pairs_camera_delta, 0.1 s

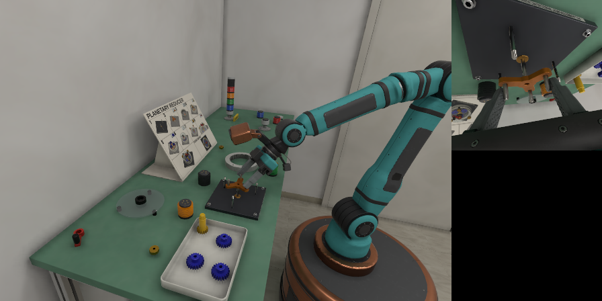R 64 99 860, -68 71 17, 23 42 -88, 69. Camera 537, 4 -90 -42

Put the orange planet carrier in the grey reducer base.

position x=+0 y=+5 z=+2 rotation rx=+0.0 ry=+0.0 rz=+0.1 grip=-10
